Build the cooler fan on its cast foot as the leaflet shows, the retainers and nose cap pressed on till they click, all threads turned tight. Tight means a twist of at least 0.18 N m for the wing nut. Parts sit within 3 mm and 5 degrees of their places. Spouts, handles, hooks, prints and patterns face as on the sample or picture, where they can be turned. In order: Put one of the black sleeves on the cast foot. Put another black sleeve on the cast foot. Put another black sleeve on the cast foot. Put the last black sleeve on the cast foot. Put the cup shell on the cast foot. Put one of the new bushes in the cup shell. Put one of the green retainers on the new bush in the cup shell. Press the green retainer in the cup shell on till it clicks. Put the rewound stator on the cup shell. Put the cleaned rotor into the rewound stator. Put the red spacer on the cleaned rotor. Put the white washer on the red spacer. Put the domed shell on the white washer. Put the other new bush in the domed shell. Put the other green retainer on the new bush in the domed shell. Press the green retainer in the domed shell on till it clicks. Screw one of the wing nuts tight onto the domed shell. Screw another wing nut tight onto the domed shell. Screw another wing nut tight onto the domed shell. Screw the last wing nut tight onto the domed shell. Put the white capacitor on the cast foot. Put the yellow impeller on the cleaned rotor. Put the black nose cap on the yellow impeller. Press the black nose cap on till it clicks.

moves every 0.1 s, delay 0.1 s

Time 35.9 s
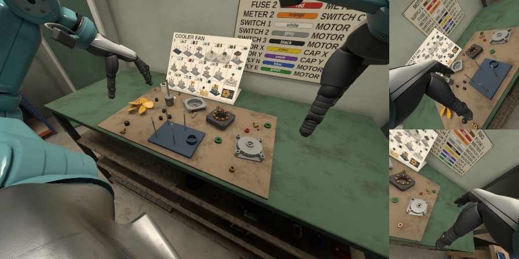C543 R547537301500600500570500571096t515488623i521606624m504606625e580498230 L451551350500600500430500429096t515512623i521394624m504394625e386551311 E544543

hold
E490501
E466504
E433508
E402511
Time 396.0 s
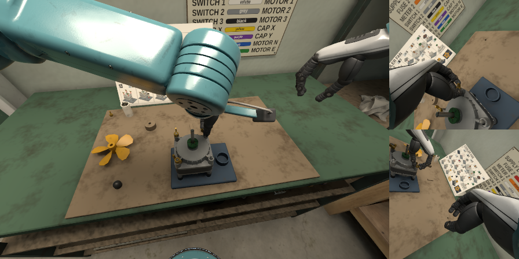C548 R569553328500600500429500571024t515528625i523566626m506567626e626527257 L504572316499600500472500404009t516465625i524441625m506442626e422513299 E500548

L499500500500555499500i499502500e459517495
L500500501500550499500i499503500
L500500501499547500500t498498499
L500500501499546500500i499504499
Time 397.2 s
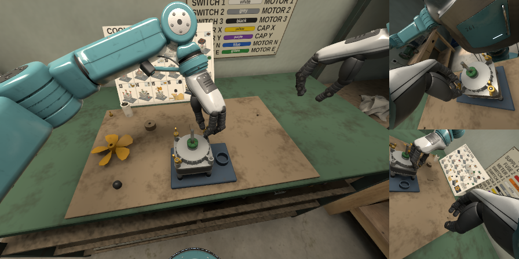C548 R569553328500600500429500571024t515528625i523566626m506567626e626527257 L504571316501600500450500586008t514464624i524442626m506442626e438539306 E500548

L500488501501494501500t501498499
L498485501501456501500e458491500
L497490501501440501500t501499500e440492496
L499497500500437500500t500501501i500499501e441492492
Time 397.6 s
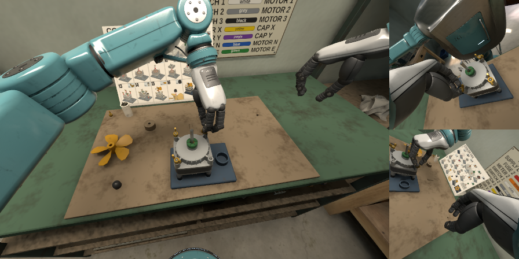C548 R569553328500600500429500571024t515528625i523566626m506567626e626527257 L504567316500600500437500578004t515463624i523445624m506442626e428535305 E500548

L500500500500438499500i500497501
L500500500500441499500t500501500e458479486
L500500499500445499500
L500499499500448499500
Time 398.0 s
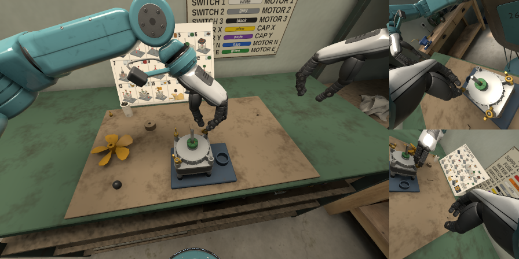C548 R569553328500600500429500571024t515528625i523566626m506567626e626527257 L504567316499600500400499504006t515464624i523443625m506442626e411527300 E500548

L500500499500450499500
L500500499500450499500
L500500499500448499500e518478499
L501499500500444499500
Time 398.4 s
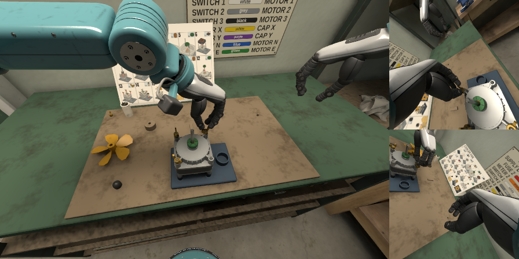C548 R569553328500600500429500571024t515528625i523566626m506567626e626527257 L503567315499600500422499437007t515464624i523443625m506442626e413516297 E500548

L502499500500440499500
L502500500500438500500
L501500500500437500500e560476495
L500500500500437501500
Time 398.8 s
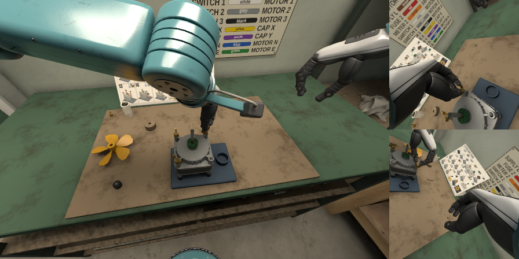C548 R569553328500600500429500571024t515528625i523566626m506567626e626527257 L504567315500600499496499400007t515464624i523443625m506442626e433507297 E500548

L500499500500446501500
L500500499500469500500
hold
hold
